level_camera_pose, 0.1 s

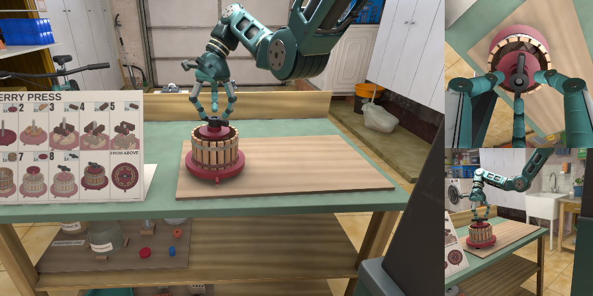R -25 257 704, 1 100 -1, 87 0 49, 52, tips 0 -34 152, 30 17 153, -30 17 152. Base. Camera 458, 0 47 88, 100 0 0
R494564426501600499587500549052t500500500i500500500m500500500 B500500500

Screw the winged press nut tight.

R494565426501600500594499534052t500499500i501500500
